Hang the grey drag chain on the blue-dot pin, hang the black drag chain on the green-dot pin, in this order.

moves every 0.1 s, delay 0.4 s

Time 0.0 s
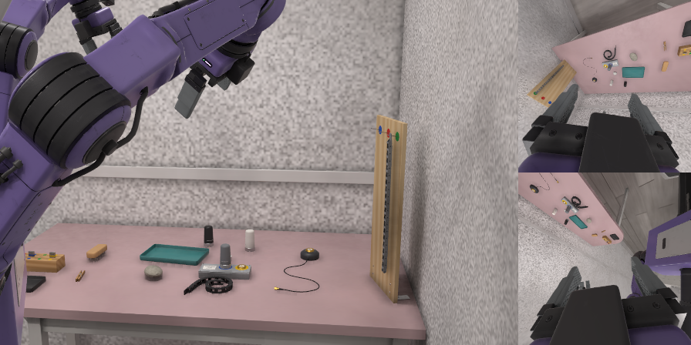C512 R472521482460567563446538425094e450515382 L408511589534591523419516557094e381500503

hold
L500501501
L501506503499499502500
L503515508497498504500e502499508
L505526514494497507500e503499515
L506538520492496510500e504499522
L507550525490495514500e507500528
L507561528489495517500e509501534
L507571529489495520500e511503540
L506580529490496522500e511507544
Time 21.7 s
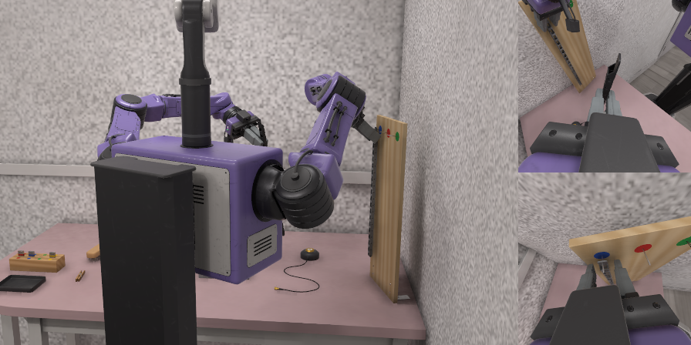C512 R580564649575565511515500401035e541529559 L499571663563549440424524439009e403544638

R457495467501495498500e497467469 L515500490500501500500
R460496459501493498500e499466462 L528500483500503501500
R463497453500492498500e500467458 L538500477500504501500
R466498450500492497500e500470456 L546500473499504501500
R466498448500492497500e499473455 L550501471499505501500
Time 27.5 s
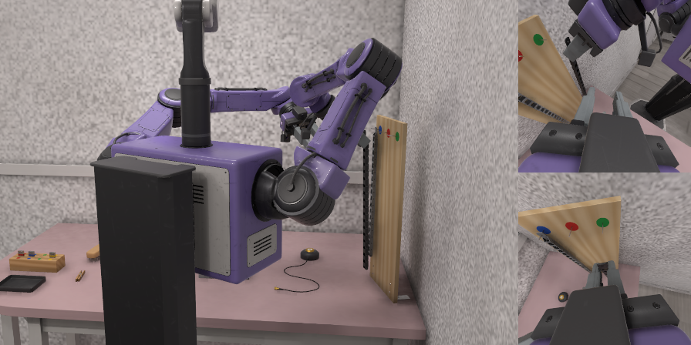C512 R566562614573566519525500403014e552509526 L535565628543549425410518460035e435540634

hold
hold
hold
R500500500
L500500500
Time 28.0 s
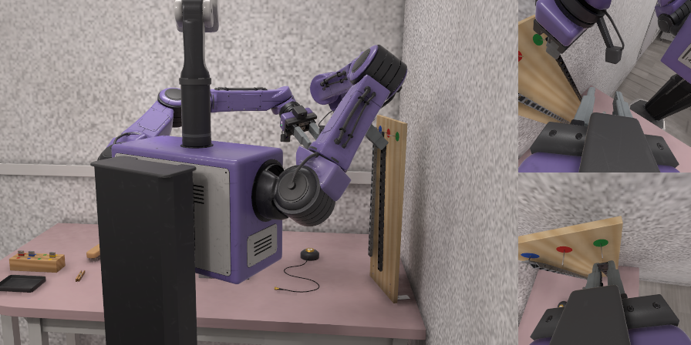C512 R579564616570570511515500401014e555512529 L535565628543549424410518460035e435540634

hold
hold
hold
R502500499
R505500499e506503499
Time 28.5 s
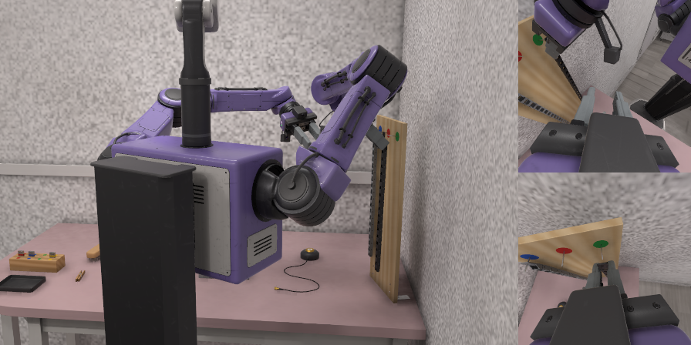C512 R579564616570570511515500401014e555513529 L535565628543549424410518460035e435540634

R506500500
R506501500
R505501501
R505501501
R505500501
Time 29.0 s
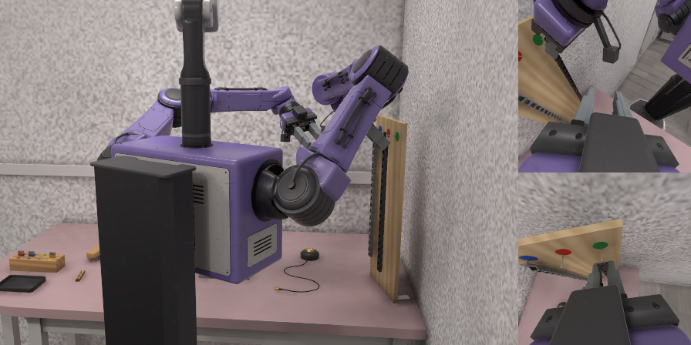C512 R580564616570570511515500401014e556513529 L535565628543549424410518460035e435540634

R505500500500500501500
R504500500
R504501500
R504501500500500501500
R504501501
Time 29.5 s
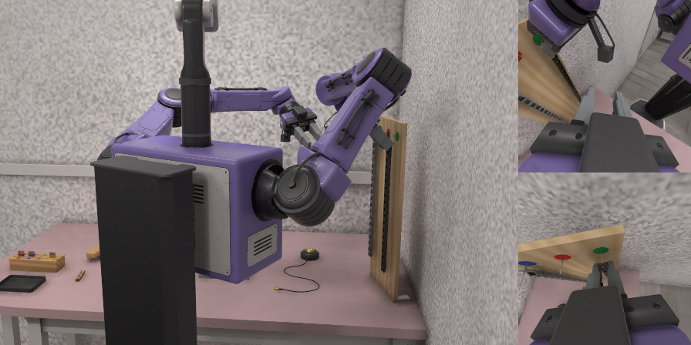C512 R583564617570570510515500401014e557514529 L535565628543549424410518460035e435540634

R502500500500500501500
R501500500
hold
hold
R500499500500500500528
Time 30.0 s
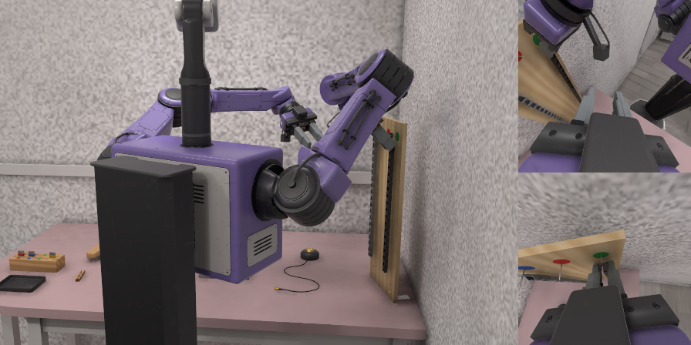C512 R584565617569572510515500401014e558515529 L535565628543549424410518460035e435540634

hold
hold
hold
R495500499
R486499498
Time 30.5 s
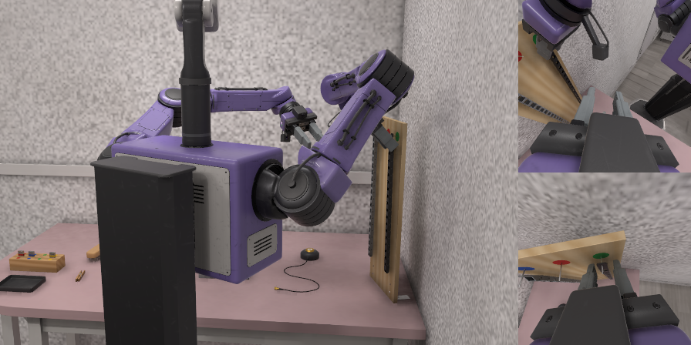C512 R585565617569572510515500401042e559515529 L535565628543549424410518460035e435540634

R475498496
R466496495e487491500
R460495494e484490500
R457495494e481489500
R460496494e480489501
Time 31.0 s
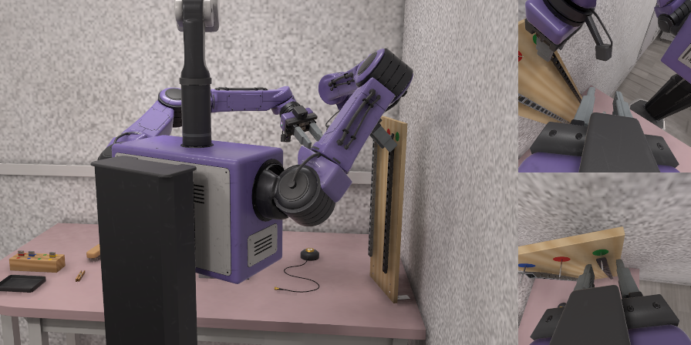C512 R582565616569572510515500401042e558514528 L535565628543549424410518460035e435540634

R464497494
R473497495
R484499497
hold
hold
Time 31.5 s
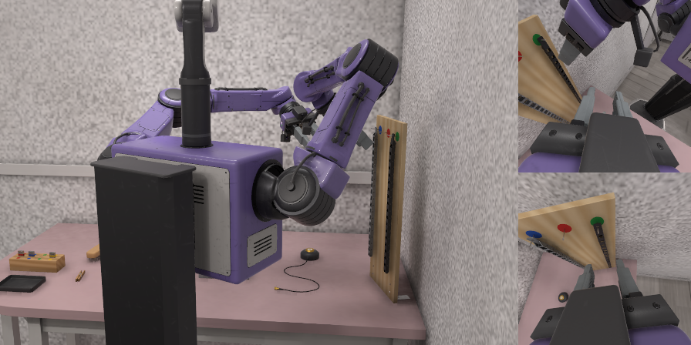C512 R565563614569572511515500401042e551510528 L535565628543549424410518460035e435540634

hold
hold
hold
hold
hold
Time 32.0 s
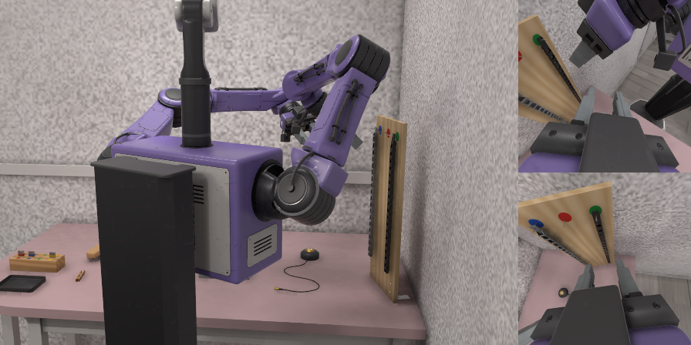C512 R560562613569572510515500401042e546507528 L535565628543549424410518460035e435540634

hold
hold
hold
hold
hold
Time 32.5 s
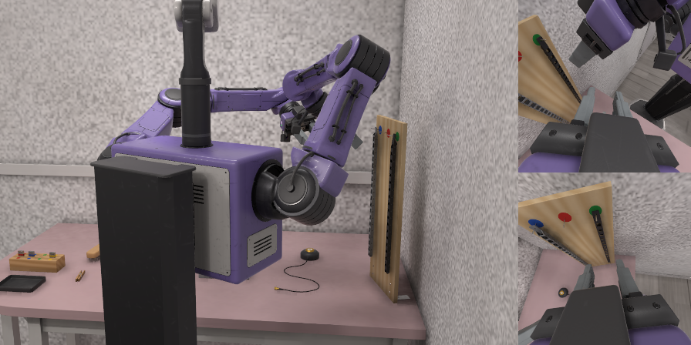C512 R560562613569572510515500401042e547508528 L535565628543549424410518460035e435540634

hold
hold
hold
hold
hold
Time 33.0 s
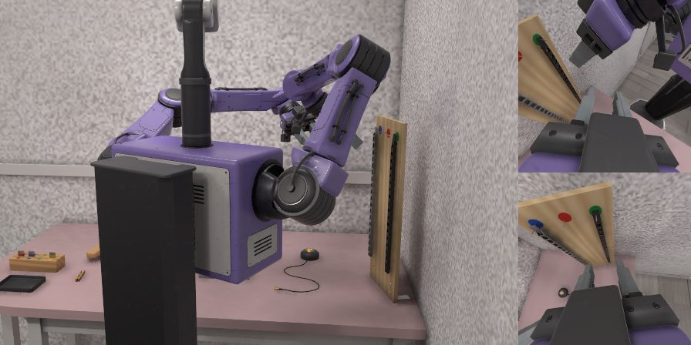C512 R560562613569572510515500401042e547508528 L535565628543549424410518460035e435540634

done
